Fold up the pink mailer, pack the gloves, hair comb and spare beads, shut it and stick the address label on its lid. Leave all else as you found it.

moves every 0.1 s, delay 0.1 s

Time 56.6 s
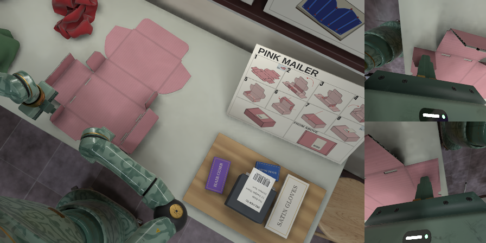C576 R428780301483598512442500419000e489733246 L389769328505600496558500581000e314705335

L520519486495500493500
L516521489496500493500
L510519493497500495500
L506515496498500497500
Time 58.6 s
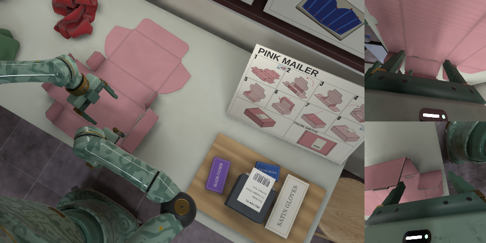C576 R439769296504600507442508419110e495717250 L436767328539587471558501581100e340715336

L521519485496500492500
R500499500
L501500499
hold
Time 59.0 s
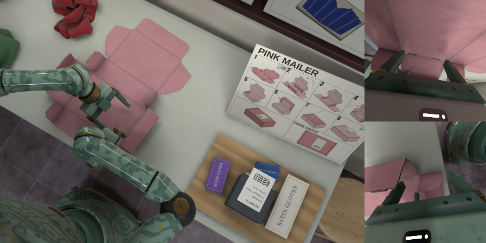C576 R439769296505600507442509419110e495718250 L443773323547582467558500581100e345724333

hold
hold
hold
R499500499
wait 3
R498506505 L504509497
R497511510 L507517495
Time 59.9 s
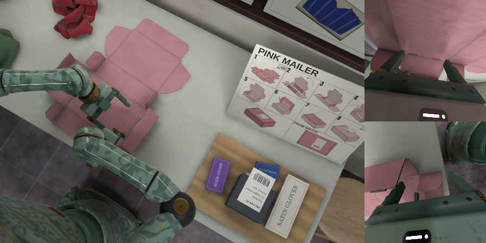C576 R439769296505600507442509419110e495718250 L443773323547582467558500581100e345724333

R497509508 L506519495
R499503504 L502513499500500500500
R501502503 L500506499
R504502505
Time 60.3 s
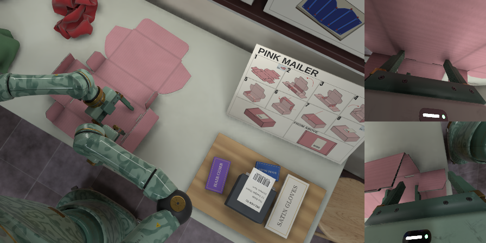C576 R438773299505600507442508419110e492720251 L445779322547582466558500581100e348727331

R505499506
R505494505
R506490506 L499504499
R508489508
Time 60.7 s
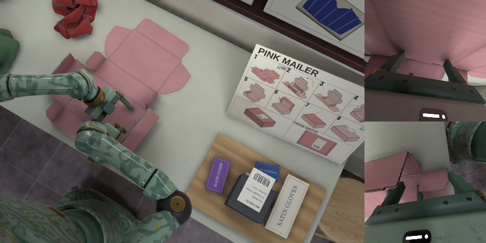C576 R440772300504600507442508419110e492720251 L445779322547582466558500581100e348727331

R510488510501501499500
R512487512503501498500
R514487515504500497500
R515488517505500496500e501496501
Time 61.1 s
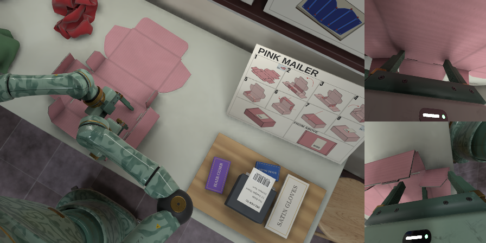C576 R442767303504600507442508419110e493716252 L445779322547582466558500581099e348727331

R516491518e500498501
R516495519e499500501
R516498519
R515502518
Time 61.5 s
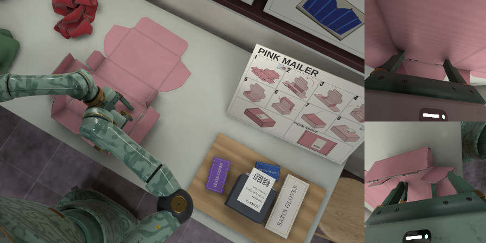C576 R447762309506599509442511419110e493714253 L445779322547582466558500581099e348727331

R514505517502500498500
R513508515501500498500 L498502500501500501471
R509509510 L492487503503500504500
L485469507506500508500
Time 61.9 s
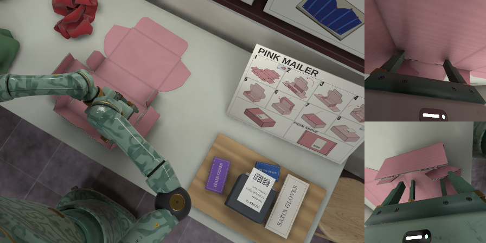C576 R451762316505600508442510419110e492714254 L445779322547582466558500581089e348727331

L480458506507500509500
L477458503507500510500
R502508500502500498500 L474462496507501510500
L471468489507501511500
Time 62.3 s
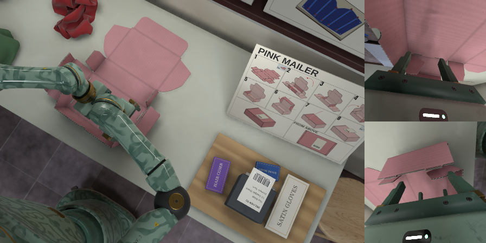C576 R452762317505600508442510419110e492714255 L437765324537589474558500582070e344715336

L469482478507500511500
L471494472507500510500
L481500480
L492500492501500503500
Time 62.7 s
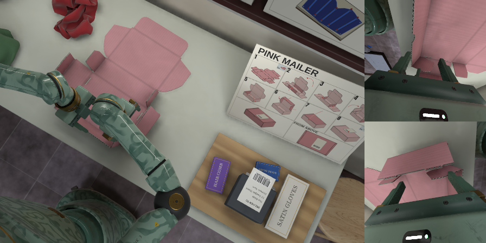C576 R452762317505600508442509419110e492714255 L425757316524596484558499581070e340704338

hold
hold
hold
hold
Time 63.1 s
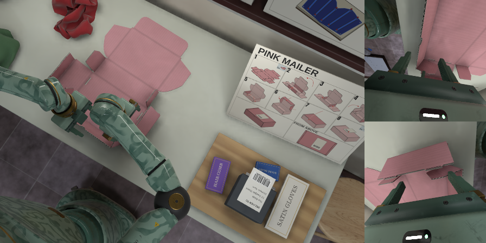C576 R452762317505600508442509419110e492714255 L423757314521596485558500581070e340703338

L501500500
L501501501
L501501501
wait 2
L501512500500500500490
L502524501
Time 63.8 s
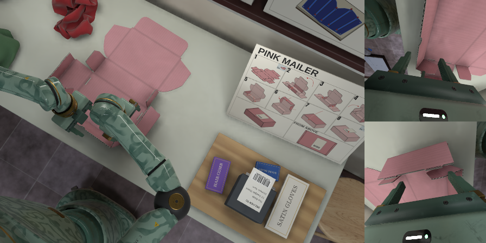C576 R452762317505600508442509419110e492714255 L423757314521597485558500581070e340704338

L502530501
L502528501
L501518500
hold
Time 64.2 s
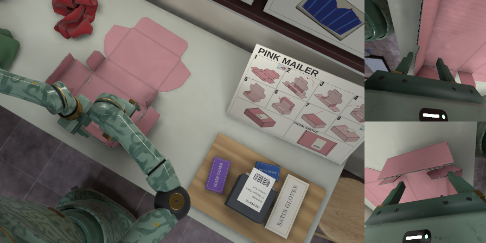C576 R452762317505600508442509419110e492714255 L424768314521596485558500581060e341710337

hold
L500500500500500500460
L501500501500500500460
L501500501500500500460
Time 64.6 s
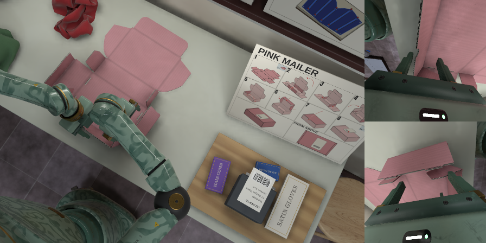C576 R452762317505600508442509419110e492714255 L424770314522596485558500581055e341711337

L501500501500500500475
hold
hold
hold
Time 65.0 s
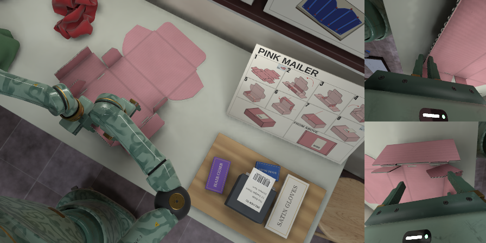C576 R453762317505600508442510419109e492714255 L424770314522596485559499581012e341711337

L500504501
R500507498 L501506503
R501504500
R502499502
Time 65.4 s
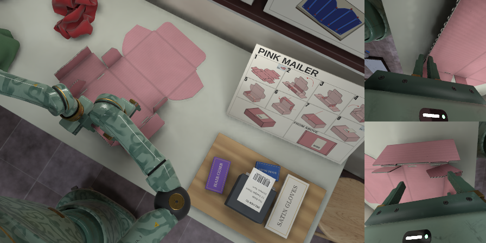C576 R453762317506599509442510419109e492714254 L424769315523596486559498581011e341711337

R502492504
R504487507
R511491517498500501500
R519499529496499503500
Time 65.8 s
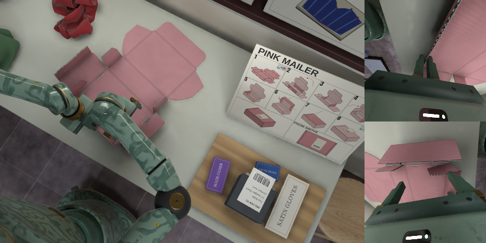C576 R454759318507599509442511419110e492712255 L425769315523596486559497581009e341711337

R524501536495499504500
R525500537495499504500
R523501534495499504500
R520506529495499503500
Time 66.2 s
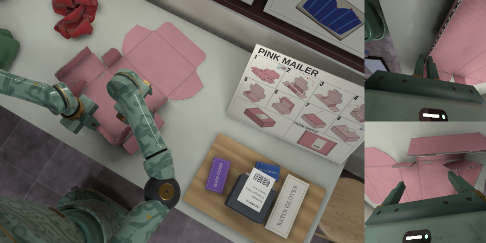C576 R463759331501600502443502418110e483710262 L425769315523596486559497581009e341711337

R513513519496500502500
R506518509497500502500
R503520506498500502500
R502519505498499501500
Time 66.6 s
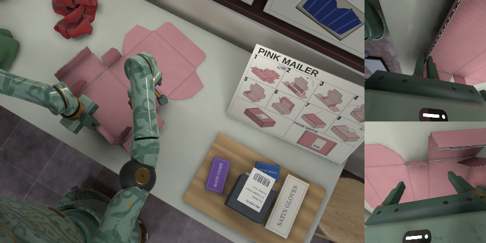C576 R469764339496600494444493418110e469708270 L425769315523596486559497581009e341711337

R501513503e465491511
Re483495505
hold
hold
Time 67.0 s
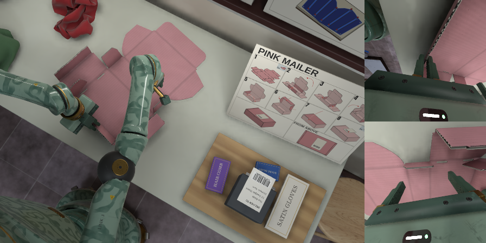C576 R470769340495600492444491417110e457705274 L425769315523596486559497581009e341711337

R500500501
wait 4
L497505498
L497502497
L496500497
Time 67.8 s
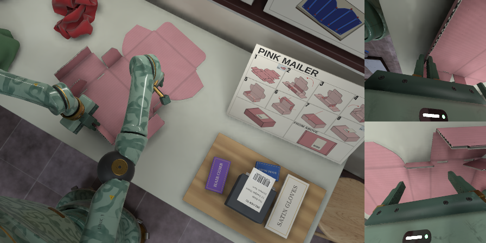C576 R470769340495600493444491417110e457705274 L425769315523596486559497581009e341711337

L497498497
hold
hold
hold
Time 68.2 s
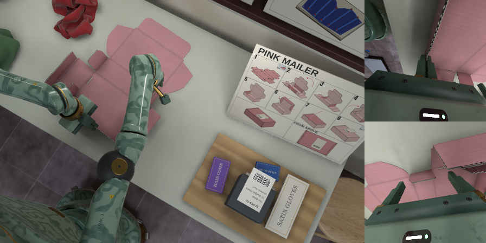C576 R470769341495600493444491417110e457705275 L424769315522596485558499581003e341711337

L499500499
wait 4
L499500499
Re504502499
hold
hold
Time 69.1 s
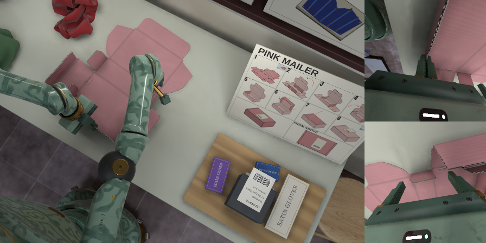C576 R470769341495600493444491417110e457705274 L424769315522596485558499581003e341711337

hold
R499507496500502500500 L499503499
R500514491500504500500 L499506499
R499514488 L500506499
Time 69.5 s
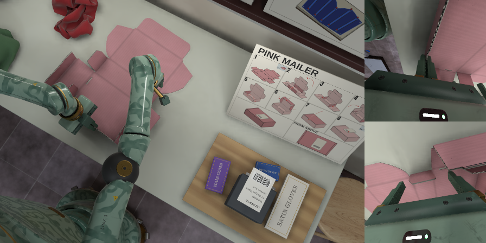C576 R470771340495600492443491418110e459707274 L424769315522596485558499581003e341711337

R497507490
R495499493500500501500
R496494494
R495492493
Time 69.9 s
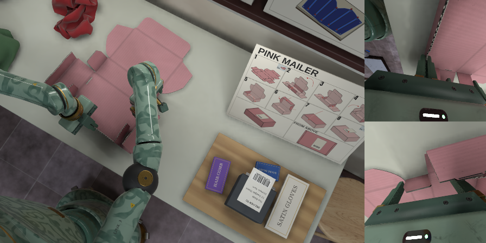C576 R469773336495600493441492419110e471713268 L424769315522596485558499581003e340711337

R494490492e508504495
R492489490498500501500e508503495
R490489488497500502500
R489489486496499503500
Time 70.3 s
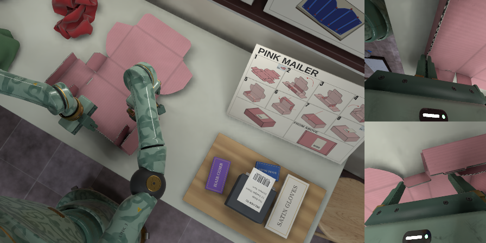C576 R466768333495600493441492420110e476714266 L424769314521596484560500580003e341711337

R488489484495499504500
R486492482
R485496482
R486500481
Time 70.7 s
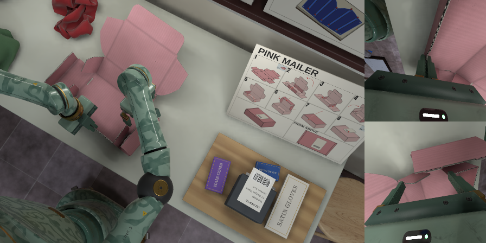C576 R462763327493599491442489420110e481714263 L424769314521596484560500580003e341711337

R486503482
R488507483497500502500
R489510484498500501500
R491514486500500500500
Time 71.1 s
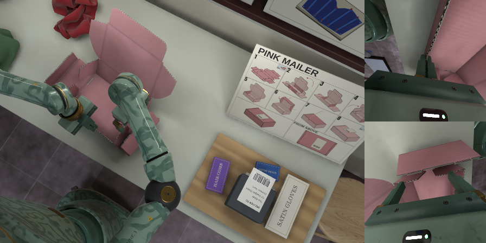C576 R458762321495600492441491419110e486714260 L424769314521596484560500580003e341711337

R492516489501500500500
R494518492501500500500
R496518494501500500483
R500518499500500500500
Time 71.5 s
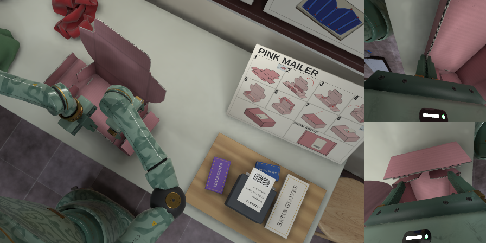C576 R455764318500600500441500419109e489717256 L423769314522596484559500580003e341711337

R503516504498499501476
R505514504
R504513503498500501500
R503514502
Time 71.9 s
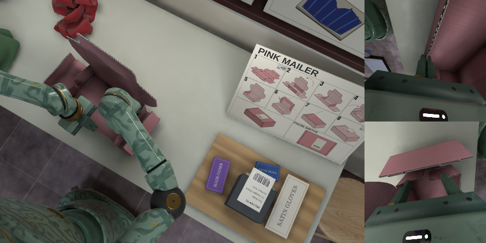C576 R455765318501600502442502419076e489718255 L424769314522596485559499581003e341711337

hold
hold
L501505502500499501537
hold
hold
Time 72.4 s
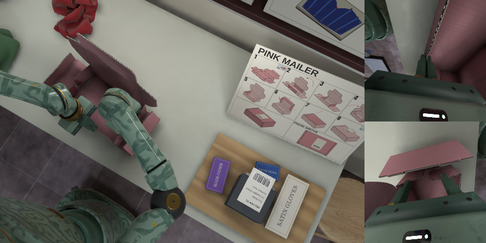C576 R455765318501600502442502419076e489718255 L423769314522596485559500581007e341711337

L502501502500500500500
L501494502
L501483502
L502474502
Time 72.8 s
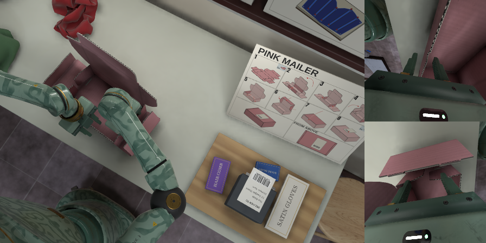C576 R455765318501600502442502419076e489718255 L424769314521597485558500581040e341711337

L502471502
L497472503498497499535
L488475506495490498500
L481478508492485497500
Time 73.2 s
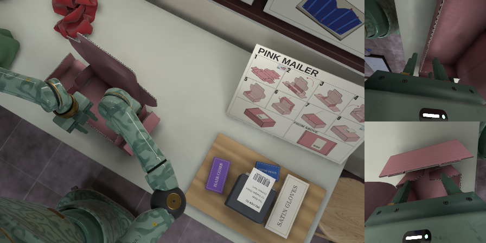C576 R455765318501600502442502419076e489718255 L423757314522596485557500582051e340704338

L479479509491484496500
L480479509491484496500
L480478510492483496500
L481480513492483496500
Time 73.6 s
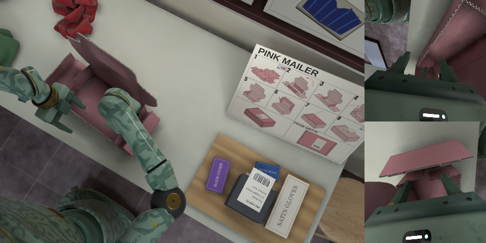C576 R455765318501600502441502419076e489718255 L414748317531593480537507592075e325700338

L482486517491484496500
L484491523491484496500
L485495528491484496500
L486497530492484496500
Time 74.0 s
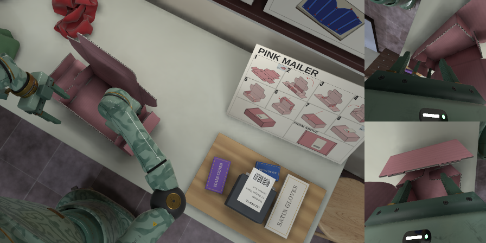C576 R455765318501600502442502419076e489718255 L406741323542588478515517597075e311699334

L486498531492484496500
L486498532492483496500
L486498532492483496500
L486497532492484496500e484497491
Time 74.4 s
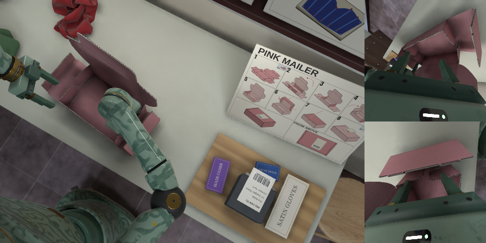C576 R455765318501600502441502419076e489718255 L400739335552583479493528596075e301700330

L486498533492484496500
L487501532492483496500
L488508529491483496500
L489515526492483496500
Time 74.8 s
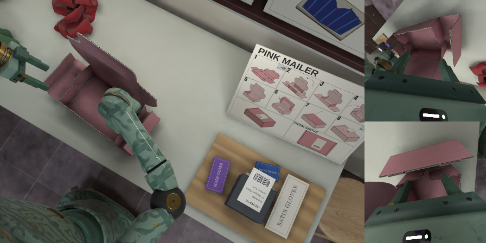C576 R455765318501600502442502419076e489718255 L394738348562577484473540588075e295699326

L491522523492484496500
L492526521492484496500
L492527521492483496500
L491528521492483496500
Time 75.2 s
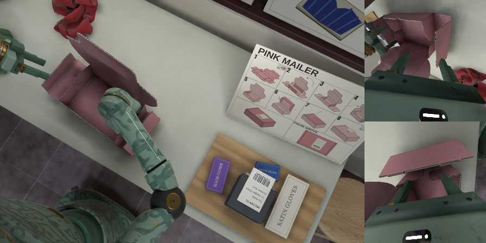C576 R455765318501600502441502419076e489718255 L389746357569571490457552573075e291702324

L491528522492483496500
L491527522492484496500
L491527522492484496500
L493522517494487497500
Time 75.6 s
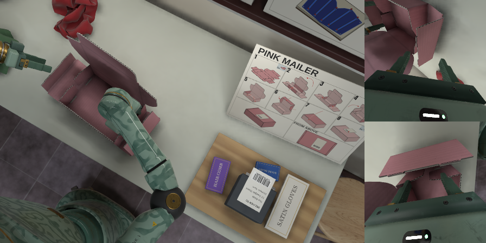C576 R455765318501600502441502419076e489718255 L385757366575566499444563554075e289706322

L497512509497493499500
hold
hold
hold
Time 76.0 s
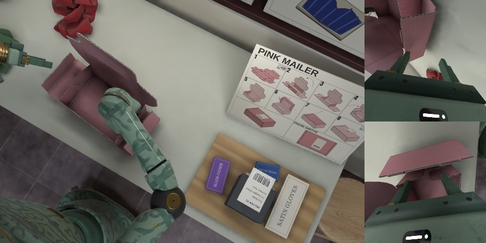C576 R455765318501600502441502419076e489718255 L383762370576565505440567544075e289708321

hold
hold
L503502504
L504502504
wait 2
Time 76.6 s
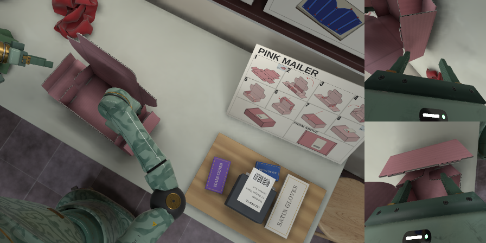C576 R455765318501600502441502419076e489718255 L383762370576565505440567544075e289708322

hold
L513509494
L525517486
L532521481e513506508
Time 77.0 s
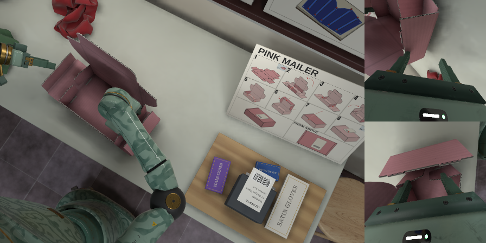C576 R455765318501600502441502419076e489718255 L387764368576565504440567544075e290708322

L531519482e514504509
L524510486
L517499491500500500485
L514490493
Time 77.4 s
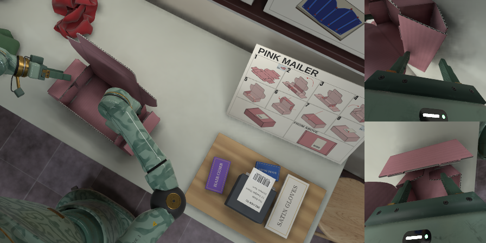C576 R455765318501600502441502419076e489718255 L397769361576564505441567544074e295710325

L514486493500500501496
L515486493
L515490492
L516493491
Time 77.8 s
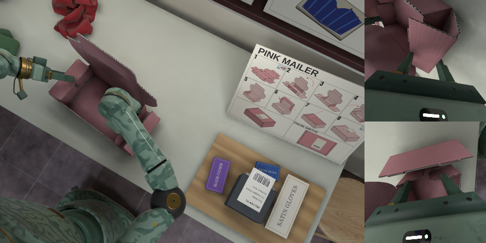C576 R455765318501600502441502419076e489718255 L402763357576565505440567544058e297708327

L518494491
L516496492
L513497494500500501500
L509500496504500506500
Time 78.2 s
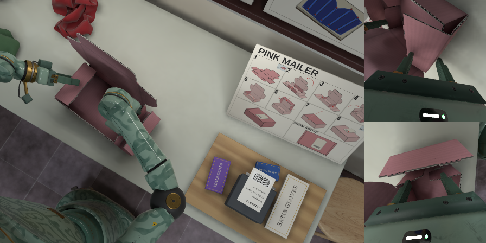C576 R455765318501600502441502419076e489718255 L408761353576565505440567544058e299707328

L506503499507500511500
L504506500509499513500
L503507501510499513497
L503509501510500514500
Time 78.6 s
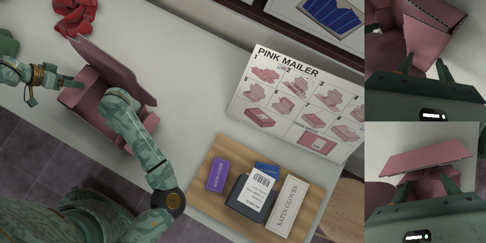C576 R455765318501600502441502419076e489718255 L410762351566574512431552550058e304705331

L503509502509500514495
L502512502509500514500e521495508
L501513503510500514493
L500514503510500514500
